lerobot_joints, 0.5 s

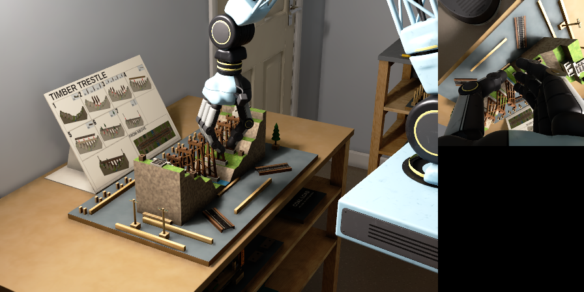R joints 3 20 6 123 3 35 -56, 589 37 194, 3 7 -100, 56 82 7, 15, tips 0 -20 176, 30 18 178, 0 18 178, -30 18 178. Torso joints 582. Base. Camera -278 1166 834, 56 -72 -42, -79 -61 -1
{"j1.pos": 2.9, "j2.pos": 20.3, "j3.pos": 5.6, "j4.pos": 123.4, "j5.pos": 3.2, "j6.pos": 34.6, "j7.pos": -56.0, "grip.pos": 10, "thumb_x.pos": 0.0, "thumb_y.pos": -20.2, "thumb_z.pos": 176.1, "index_x.pos": 30.3, "index_y.pos": 17.6, "index_z.pos": 178.2, "middle_x.pos": 0.0, "middle_y.pos": 17.7, "middle_z.pos": 178.4, "ring_x.pos": -30.3, "ring_y.pos": 17.7, "ring_z.pos": 177.8, "t1.pos": 581.7, "forward.pos": 0.0, "left.pos": 0.0, "turn_left.pos": 0.0}

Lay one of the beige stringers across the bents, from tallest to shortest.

{"j1.pos": -1.1, "j2.pos": 21.7, "j3.pos": -1.2, "j4.pos": 128.5, "j5.pos": 4.0, "j6.pos": 28.5, "j7.pos": -38.0, "grip.pos": 10, "thumb_x.pos": 0.0, "thumb_y.pos": -20.8, "thumb_z.pos": 175.6, "index_x.pos": 30.3, "index_y.pos": 17.7, "index_z.pos": 178.3, "middle_x.pos": 0.0, "middle_y.pos": 17.6, "middle_z.pos": 178.5, "ring_x.pos": -30.3, "ring_y.pos": 17.8, "ring_z.pos": 177.8, "t1.pos": 581.7, "forward.pos": 0.0, "left.pos": 0.0, "turn_left.pos": 0.0}
